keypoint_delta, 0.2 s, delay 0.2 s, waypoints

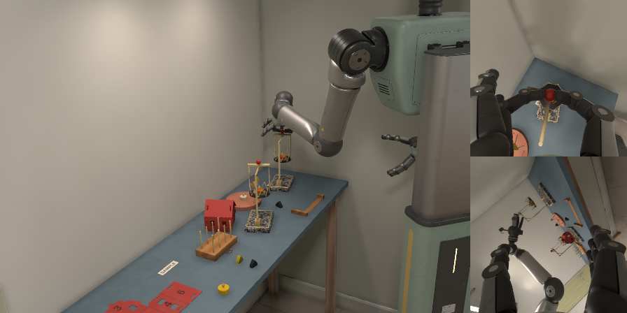R 565 649 1657, -86 34 37, 4 79 -62, 126, tips 0 -75 145, 23 74 147, 0 74 147, -23 74 147. L 176 622 1940, 1 77 64, 98 10 -15, 13, tips 0 18 129, 23 -84 142, 0 -12 131, -23 -84 142. Base. Camera 871, -2 35 94, 100 5 0

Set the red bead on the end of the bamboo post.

R500500500500500500501500500r500500500 L499499501505501498496500500t500501500i500499500m500499500r500501500 B500500500
